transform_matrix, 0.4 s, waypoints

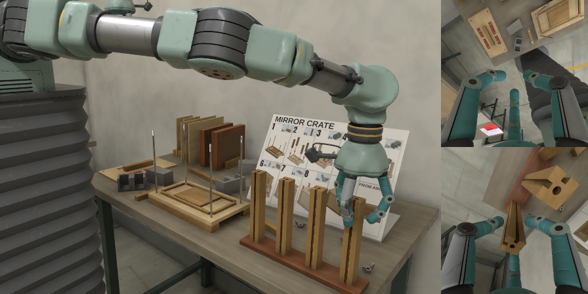R 372 -726 960, -1 0 -100, 100 -9 -1, 41, tips 0 -29 147, 25 14 147, -25 14 147. L 445 75 1302, 0 0 -100, 0 -100 0, 34, tips 0 25 147, 22 -13 147, -22 -12 147. Base. Camera -262 -898 1261, 75 60 -26, 62 -78 -1
right matrix: 0.088 0.996 -0.006 0.372 0.996 -0.088 0.003 -0.726 0.002 -0.006 -1.000 0.960; gripper: 0.041; thumb: 0.000 -0.029 0.147; index: 0.025 0.014 0.147; middle: -0.025 0.014 0.147
left matrix: 1.000 0.000 -0.002 0.445 0.000 -1.000 0.002 0.075 -0.002 -0.002 -1.000 1.302; gripper: 0.034; thumb: 0.000 0.025 0.147; index: 0.022 -0.013 0.147; middle: -0.022 -0.012 0.147
base: 0.000 0.000 0.000

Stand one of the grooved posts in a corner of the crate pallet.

right matrix: 0.087 0.996 -0.004 0.372 0.996 -0.087 0.002 -0.726 0.002 -0.005 -1.000 0.959; gripper: 0.036; thumb: 0.000 -0.024 0.147; index: 0.021 0.012 0.147; middle: -0.021 0.012 0.147
left matrix: 1.000 0.000 -0.001 0.445 0.000 -1.000 0.001 0.076 -0.001 -0.001 -1.000 1.302; index: 0.021 -0.012 0.146; middle: -0.021 -0.013 0.146
